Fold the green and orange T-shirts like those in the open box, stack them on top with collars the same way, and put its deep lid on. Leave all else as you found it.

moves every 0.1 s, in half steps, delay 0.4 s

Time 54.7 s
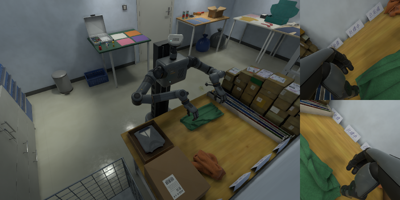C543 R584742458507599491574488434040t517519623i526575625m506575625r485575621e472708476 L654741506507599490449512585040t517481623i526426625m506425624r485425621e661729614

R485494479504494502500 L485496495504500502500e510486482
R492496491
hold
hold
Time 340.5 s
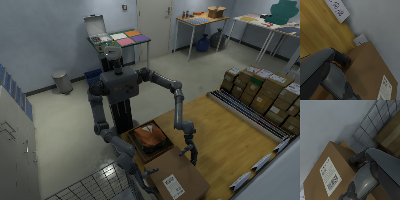C543 R507738333595528513493561421096t517487622i529604624m506607625r482607621e409728419 L557739363445527421427439530096t516512622i529396624m506393625r482394621e551696498

hold
hold
hold
Rm500500499
Lm500501500
hold
hold
Rm500500501
hold
hold
hold
hold
hold
Rm500499500
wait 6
R501500502
hold
R504500502 L497500499
hold
L497500499
hold
Li500498499m500501500
hold
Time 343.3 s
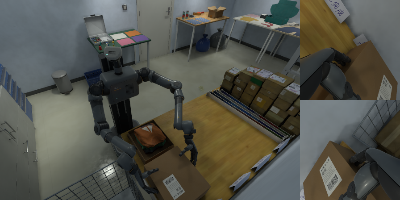C543 R507739333595528513493561421096t517487622i529605624m506607624r482607621e409728419 L557739363445527421427439530096t516512622i529395624m506393625r482394621e551696498

Li500497499
hold
Ri500502499
Li500499500
Li500501500
Lr500499500
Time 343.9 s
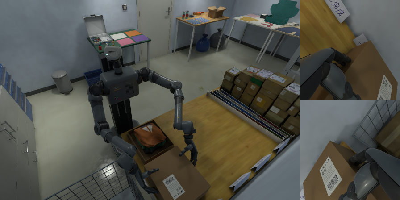C543 R507738333595528513493561421096t517487622i529605624m506608624r482607621e410728419 L557739363445527421427439530096t516512622i529395624m506393624r482394621e551696498

Ri500503499
Ri500504499 Lm500502501
hold
R501498502i500501500 L497498499
R501496502i500499500m500498500 L497496499
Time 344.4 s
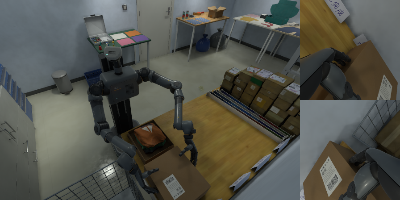C543 R507739333595528513493561421096t517487622i529604624m506607624r482607621e410728419 L557739363445527421427439530096t516512622i529394623m506392624r482393621e551696498

R501492502m500498501 L499492498
R501486502m500497501 L499486498m500503500
R501480502 L497480499r500501500e502484496
R501476502i500503499 L497474502
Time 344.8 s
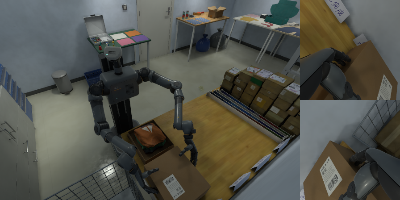C543 R507738333595528513493561421096t517487622i529607623m506608624r482607621e410728419 L557739363445527421427439530096t516513622i529394623m506392625r482392621e551696498

R502472503 L497472502m500504501
R500468504i500504498 L497470502
R500466504i500502499 L497468502
R501468502i500501500 L498470501
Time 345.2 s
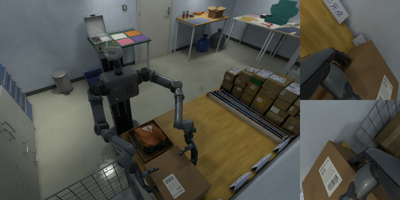C543 R507735333595528513493561421096t517487622i529604624m506607625r482607621e409728418 L557736363445527421427439529096t516513622i529394623m506392624r482393621e551694498

R501474502 L498476501m500504501
R501486502 L496486500
Rm500497501 L497494499
R501498502
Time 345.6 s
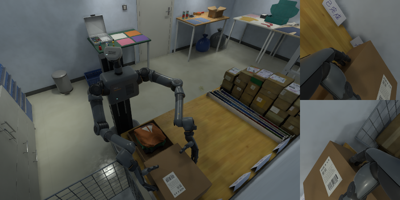C543 R507729333595528513493561421096t517487622i529605624m506608625r482607621e409727417 L557729364445527421427439529096t516513622i529394623m506392624r482393621e552691499

Rm500496500 Lm500504501
hold
hold
Rm500496501
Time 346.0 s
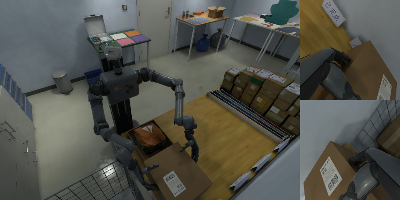C543 R507727333595528513493561421096t517487622i529606623m506608625r482607621e410726417 L557727364445527421427439529096t516513622i529394623m506393624r482393621e552690499

hold
hold
hold
hold
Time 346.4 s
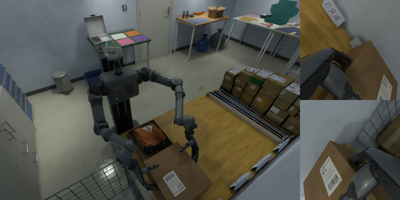C543 R507726333595528513493561421096t517487622i529606623m506608624r482607621e410726417 L557727364445527421427439529096t516513622i529394623m506393624r482393621e552690499

hold
hold
Rm500495502
Lm500505501
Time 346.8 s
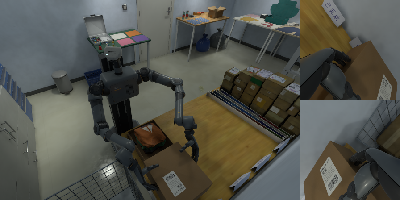C543 R507726333595528513493561421096t517487622i529606623m506608624r482607621e410726417 L557727364445527421427439529096t516513622i529394623m506393624r482393621e552690499

hold
hold
hold
hold
R502500503
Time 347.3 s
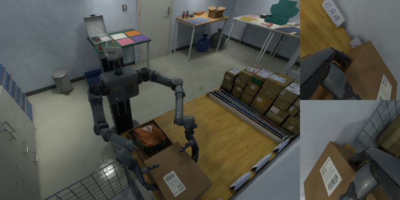C543 R507726333595528513493561421096t517487622i529606623m506607625r482607621e410726417 L557727364445527421427439529096t516513622i529394623m506393624r482393621e552690499

Rm500496500
hold
hold
hold
hold
hold
hold
hold
hold
hold
hold
Rm500496501
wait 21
Rm500495502
hold
hold
Rm500495501
hold
hold
Rm500495500
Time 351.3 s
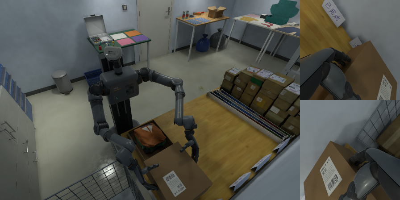C543 R507726334595528513493561421096t517487622i529606623m506607625r482607621e410726417 L557727364445528421427439529096t516513622i529394623m506393624r482393621e552690499

R501496502 L496496500
R502484503 L496484500
R500470504 L497470502
R499456510 L494456506
R497448514m500496501 L493448511
R496446517e489488490 L491446515e508470516
R494450520 L488450519
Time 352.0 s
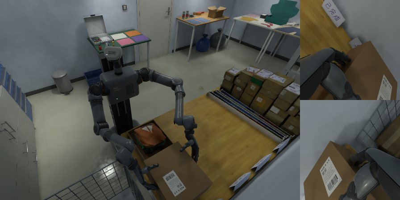C543 R507725334595528513493561421096t517487622i529606623m506607624r482607621e410725417 L557725364445528421427439529096t516513622i529394623m506393624r482393621e553689500

R492456524 L488456522
R490458530m500496501 L485460526
R488460538 L483460534
R487464543 L481462541
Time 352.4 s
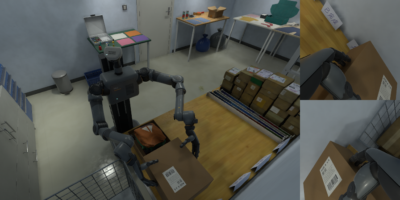C543 R506715336595528513492561421096t517487622i529606623m506607624r482607621e408723415 L556715366445527421427439529096t516513622i529394623m506393625r482393621e554685502

R484470546 L478470544
R481478549 L478480547
R483488548 L479490546
R483496548 L479496546e506484543
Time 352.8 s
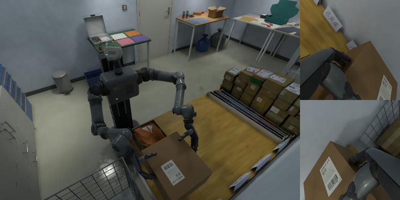C543 R503706342595528512492561421096t517487622i529606623m506607625r482607621e406724415 L553706372446528421426439529096t516512622i529394623m506393625r482393621e556680509

R482498547 L478498544e504484540
R482498547 L477498545
R483498548 L478500547
R482498551 L478498547
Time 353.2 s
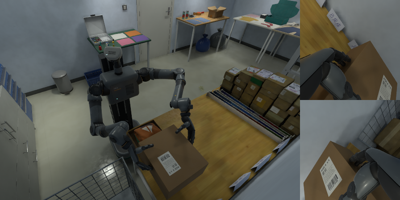C543 R499701352595528512492561421096t517487622i529606623m506607625r482607621e402728416 L549702382446528421426439529096t516512622i529394623m506393625r482393621e558678518

R482498551 L476498548
R481500552 L476500548
R481500552 L476500548
R481500552 L475500551
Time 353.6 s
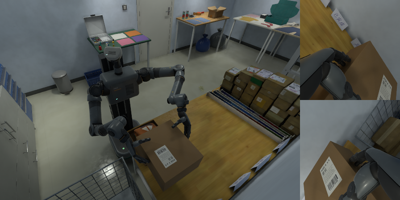C543 R495701361595528512492561421096t517487622i529606623m506607625r482607621e398733420 L544701392446528421426439529096t516512622i529394623m506393625r482393621e559675528

R481500552500498500500e477516517 L475500551
R481498552 L475500551
R481498549 L477500545
R484500543 L479500539m500504501
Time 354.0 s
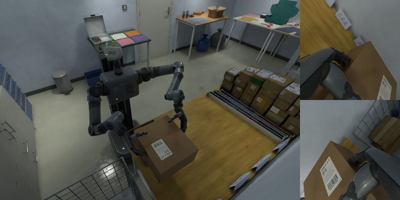C543 R490701372595528512492561421096t517487622i529606623m506607625r482607621e394738424 L540701402446528421426439529096t516512622i529394623m506393625r482393621e558673538

R491500531 L485500528
R495500522 L490500518
L494500509
hold
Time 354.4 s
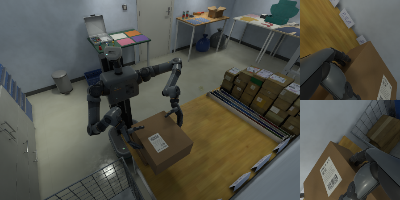C543 R485701383595528512492561421096t517487622i529606623m506607625r482607621e390742427 L535701413446528421426439529096t516512622i529394623m506393625r482393621e556670548

hold
hold
hold
hold
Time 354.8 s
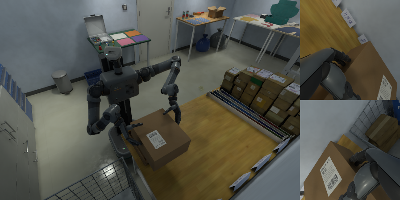C543 R483701387595528512492561421096t517487622i529606623m506607625r482607621e389743429 L533701418446528421426439529096t516512622i529394623m506393625r482393621e554668552

hold
B492500500
B477500500
B462500500
R495492515 B453500500
B450500500
B454500500
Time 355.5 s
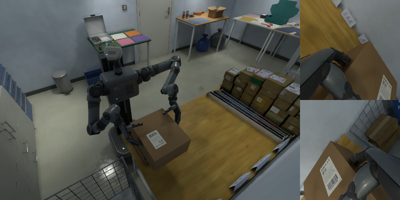C543 R483701387595528513492561421096t517487622i529606623m506607625r482607621e388743430 L533702418445528421427439529096t516512622i529394623m506393625r482393621e553668553

B466500500
B482500500
hold
hold
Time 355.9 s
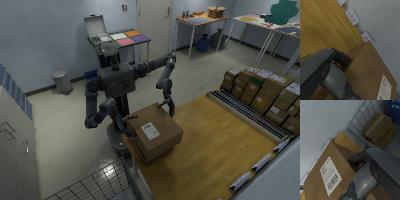C543 R472700405595528513492561421096t517487622i529606623m506607625r482607621e379743446 L522701436445528421426439530096t516512622i529394623m506393625r482393621e544668570

hold
Lm500505501
hold
hold
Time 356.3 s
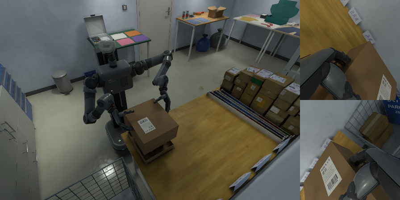C543 R468701414595528512492561421096t517487622i529606623m506607625r482607621e374743455 L517701444446528421426439529096t516512622i529394623m506393625r482393621e539668578

Rm500495501
hold
hold
hold
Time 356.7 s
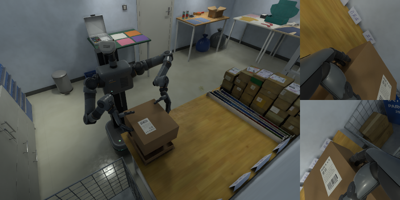C543 R468701413595528513492561421096t517487622i529606623m506607625r482607621e374743454 L518701443445528421426439529096t516512622i529394623m506393625r482393621e539668578

hold
hold
hold
hold
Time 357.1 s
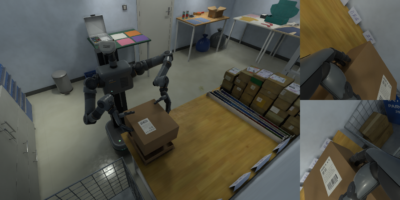C543 R468701413595528513492561421096t517487622i529606623m506607625r482607621e374743454 L518701443445528421426439529096t516512622i529394623m506393625r482393621e539668578

hold
hold
hold
hold
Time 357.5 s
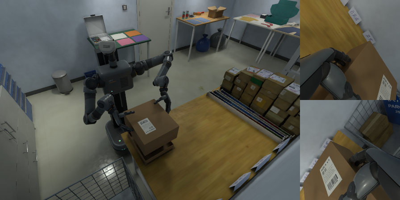C543 R468701413595528513492561421096t517487622i529606623m506607625r482607621e374743454 L518701443445528421426439529096t516512622i529394623m506393625r482393621e539668578

hold
hold
hold
Lm500506501
